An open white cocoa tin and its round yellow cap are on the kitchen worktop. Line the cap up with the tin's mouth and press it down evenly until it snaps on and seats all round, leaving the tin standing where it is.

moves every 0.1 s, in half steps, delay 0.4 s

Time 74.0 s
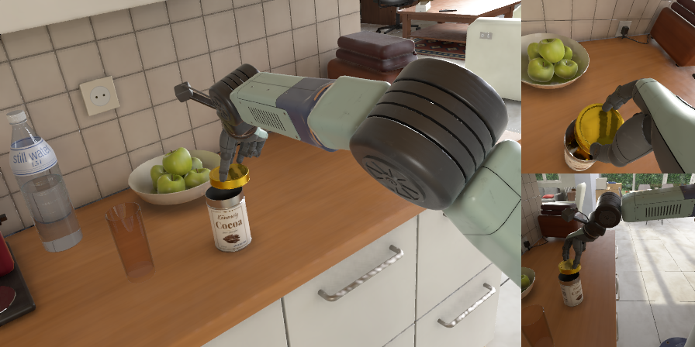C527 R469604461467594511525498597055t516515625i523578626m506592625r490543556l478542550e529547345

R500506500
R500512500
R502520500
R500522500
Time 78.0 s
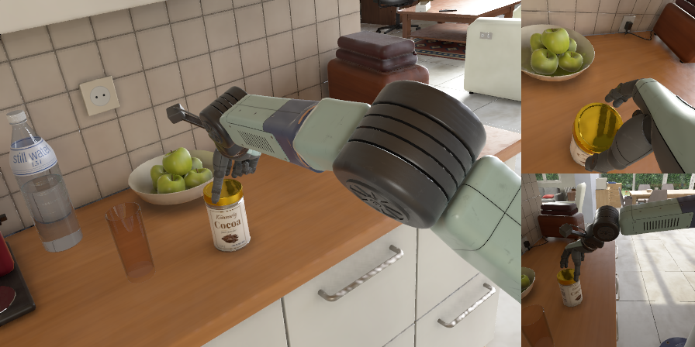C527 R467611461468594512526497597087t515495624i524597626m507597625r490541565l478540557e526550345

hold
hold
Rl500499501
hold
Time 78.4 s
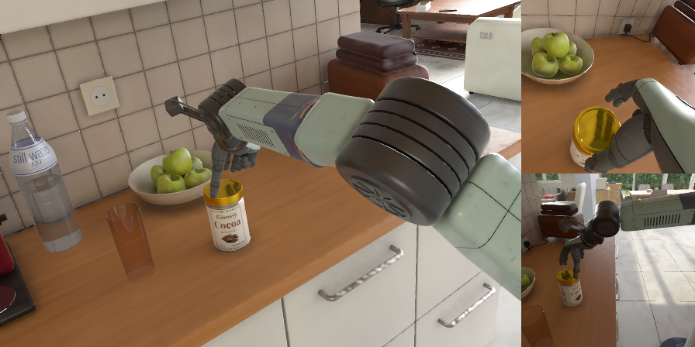C527 R467607461468594512526497597085t515497625i524597626m507597625r490541566l478540558e527549345

hold
Rt505502501i500503499
Rt532521500i501515495m500509500r500499507l501500501
Rt554549487i502529487m499525497r499507532l500500514
Rt552573468i502537478m498546484r495547553l492523540
Rt518582454i502532476m498540482r493592534l483564537
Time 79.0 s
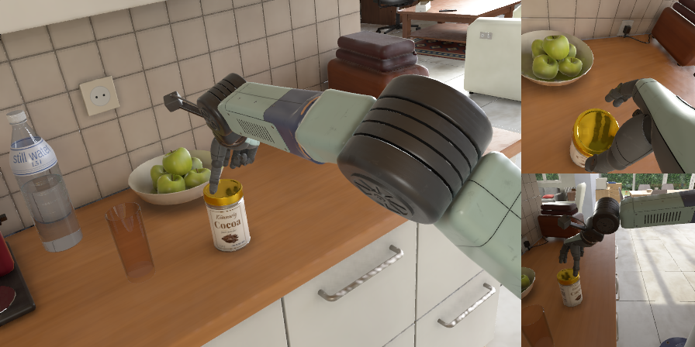C527 R467606461468594512526497597085t516497625i524597626m507597625r490541566l478539560e527548345

Rt488564460m499525484r494592503l481578514
Rt478537477i500507493m499510491l488558490
Rt486512493i499498503m500503497r500518487l497519491
Rt496495505i493476520m499479513r501495503l500504496
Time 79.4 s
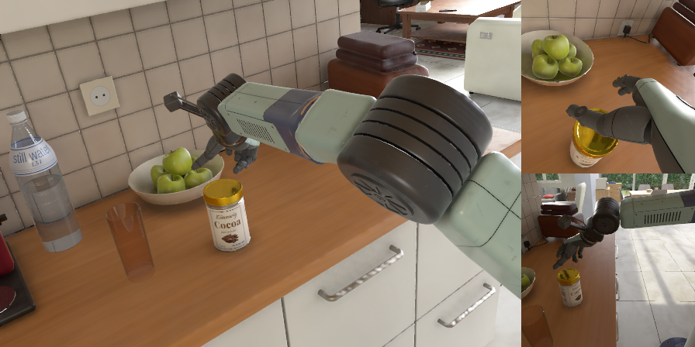C527 R467606461468594512526497597056t578567597i526635605m505640614r486583621l472560600e527548345

Rt495479513i490445530m499431517r502451517l502482510
Rt486465513i492420523m501402484r505411495l510442505
Rt472456503i497431508m502421456r506416462l516427479
Rt471461495i500460498m503462454r506452447l513445461
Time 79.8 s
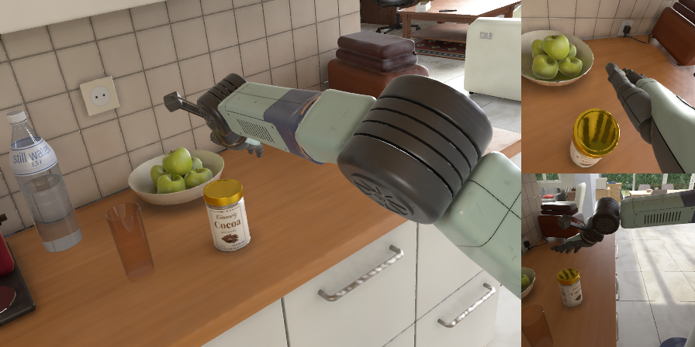C527 R467606461468594512526497597024t557602576i525637605m504645609r483638605l461615593e527548345

Rt479474493m501492477l509480465
Rt490490495i500496499m500499493
Rt495498497i500497499r500499496l501499494
R500502502506498496500t499499498l500500496e500500496
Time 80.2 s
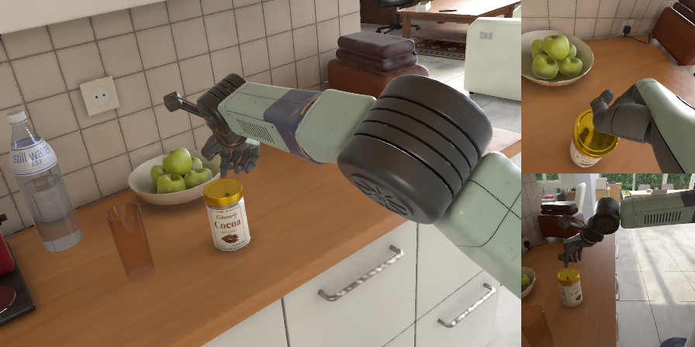C527 R467606461468594512526497597000t533557585i517554626m506545582r490542580l475541578e527548345

R498508502518494489500t499498499r500500499e491508484
R496514502527488483500t498499499i500499500e481516469
R494518500533486479500
R496518500533486479500
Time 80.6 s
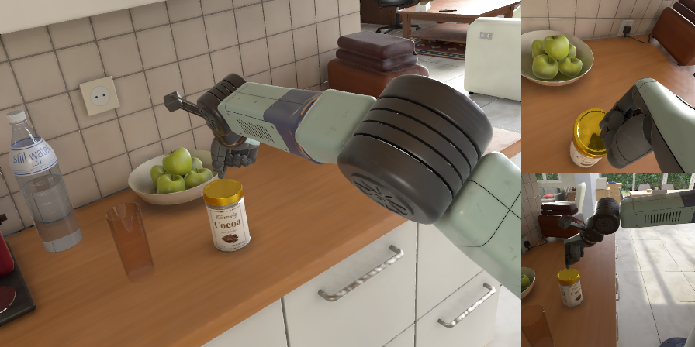C527 R467606461468594512525496597000t523546582i517549625m506544575r490540566l478538561e527548345

R496516498531488481500
R498518498523490485500
R498520498
R500522498506498496500
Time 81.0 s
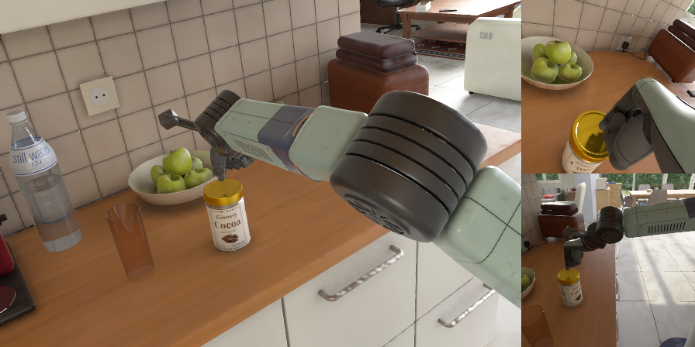C527 R467609462477594526517478596000t521544581i517547624m506544575r490540566l477539560e523552339

R500524500
R500524500
R500524500
R500530500
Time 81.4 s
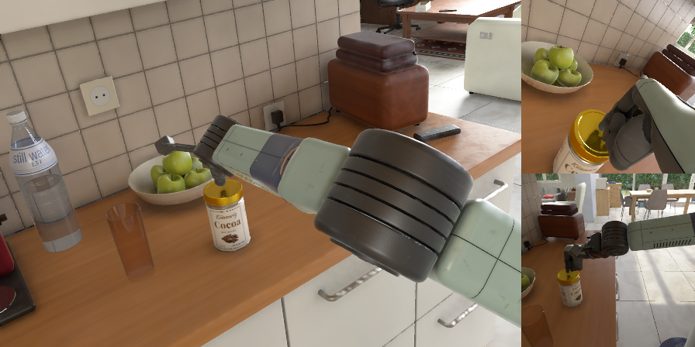C527 R467612462482592534511467594000t521544581i517547624m506544575r490540566l477539560e520556335

R500534500i500501501
R500538500
Ri500502501
Ri499500500
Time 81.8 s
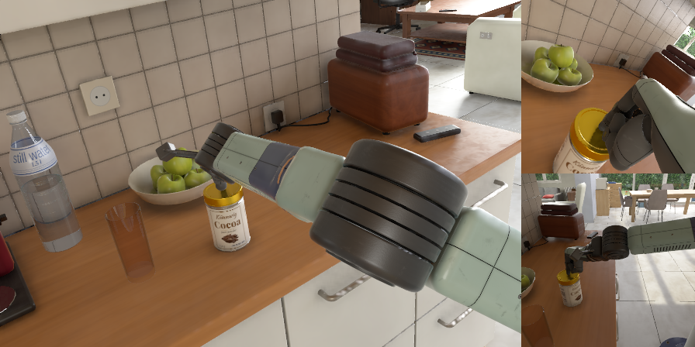C527 R467613462482592536511466593000t521544581i517547624m506544575r490540566l477539560e519557334

Ri500499500
Ri500501500
hold
R500534500i499503501
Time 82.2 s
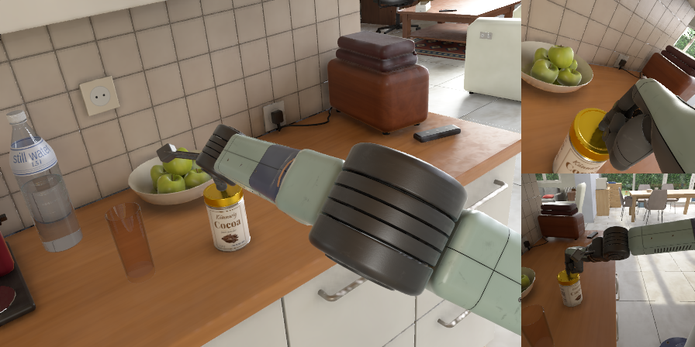C527 R467613462481591536511465593000t521544581i517547624m506544575r490540566l477539560e519558334

R500524500i500501501
R500512500i499502501
R500502502i500502501
R500488502
R504468500
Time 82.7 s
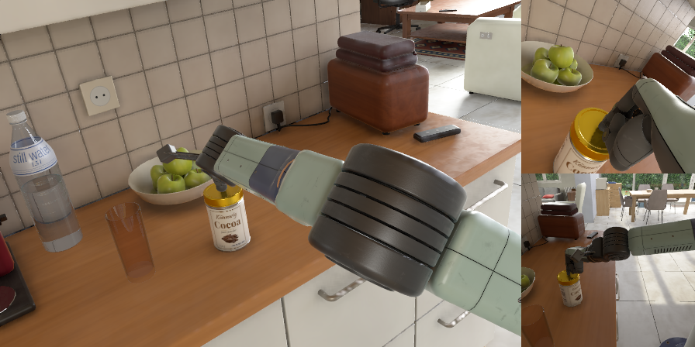C527 R467613462481591536511465593000t521544581i517547624m506544575r490540566l477539560e519558334

R508446494
R521422479i500499500e539454483
R537408461e555442464
R556408442e570432445
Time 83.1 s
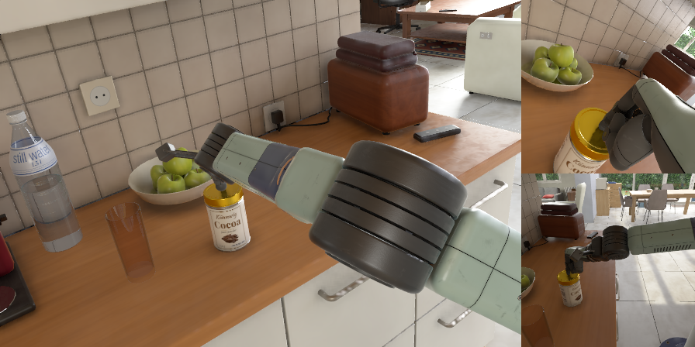C527 R467612462482592535511467594000t521544581i517549625m506544575r490540566l477539560e519557334

R570420431i500499500
R570440433
R558460442
R537478463
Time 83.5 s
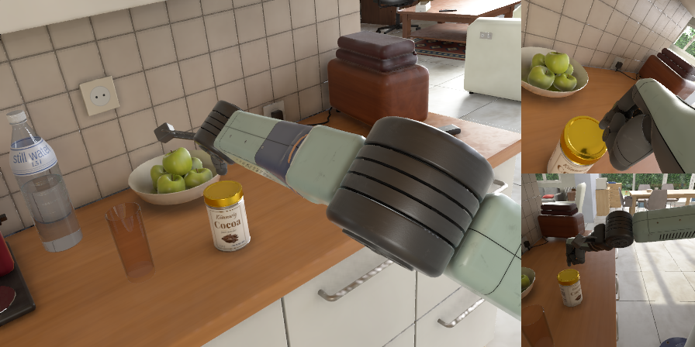C527 R471600458482592535511467594000t521544581i517548625m506544575r490540566l477539560e527548329

hold
R506498496
hold
hold
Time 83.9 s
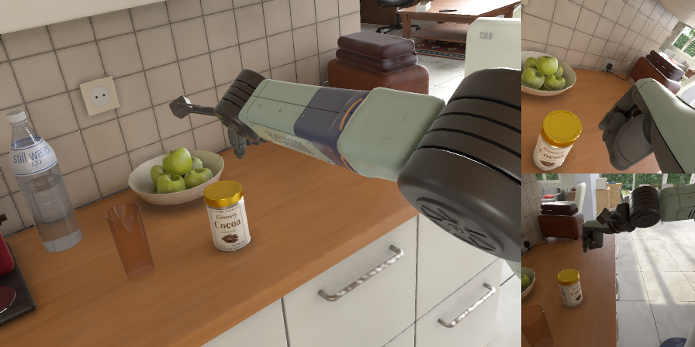C527 R481590447482592535511467594000t521544581i517548624m506544575r490540566l477539560e538540320

Rt500500502i499503501
Rt499498517i499518504m500501511r500499505l500500501
Rt497481538i500537504m499509531r499502526l501498514
Rt496458541i502546501m498537547r498528551l499510538
Rt496448525i504541497m498559538r498557549l495543546
Rt498463507i504525496m499553519r499558529l493562529
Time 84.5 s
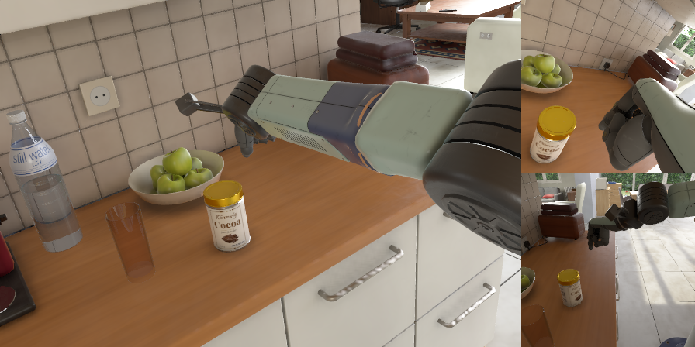C527 R483589446482592535511467594000t521544582i517549625m506544575r490540566l477539560e538540319

Rt499481498i503512496m500526503r499541506l495554505
Rt499492498m500510499r500516498l500523495
Rr500509498l501511495
Rr500504499
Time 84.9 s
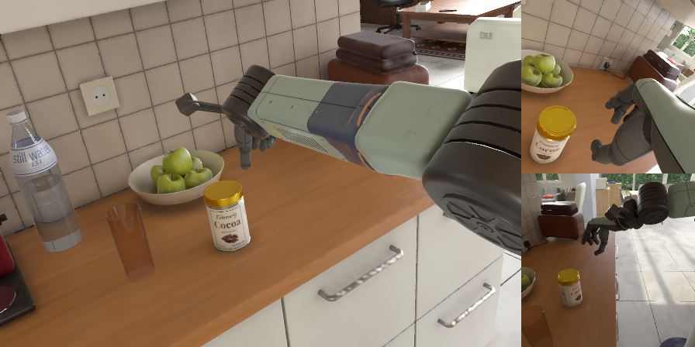C527 R483589446482592535511467594077t516501625i519598626m504588626r488577622l475561607e538540319

hold
hold
hold
hold
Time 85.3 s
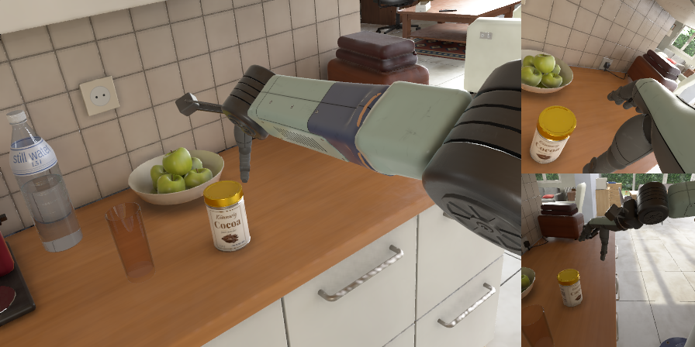C527 R483589446482592535511467594096t515488623i521601626m504606626r488605622l473601604e538540319

hold
hold
hold
hold
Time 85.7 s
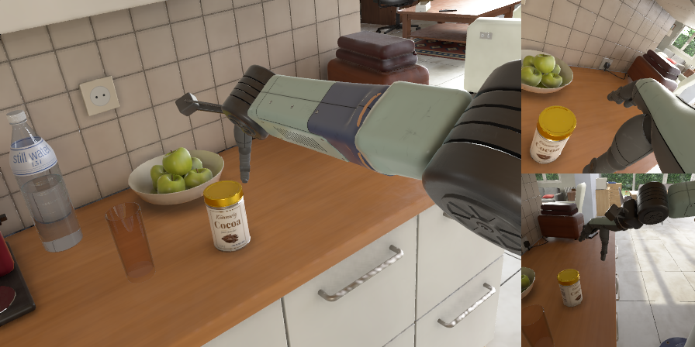C527 R483589446482592535511467594096t515488623i521601626m504606625r488607621l472604602e538540319

hold
hold
hold
hold
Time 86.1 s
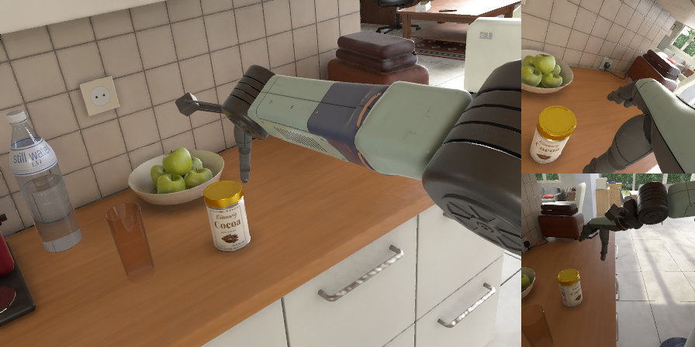C527 R483589446482592535511467594096t515488623i521601626m504606625r488607621l472604602e538540319

done
